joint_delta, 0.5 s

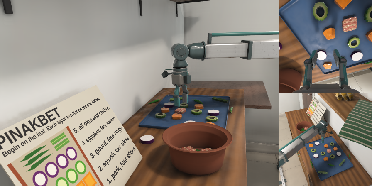R joints 58 93 167 167 0 -93 48, 471 -673 100, 1 0 -100, -96 27 0, 49. Torso joints 657. Base. Camera 1489 -303 447, -84 -48 -26, -48 87 -8

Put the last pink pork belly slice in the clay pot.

R585475494494499526311500 B500500500
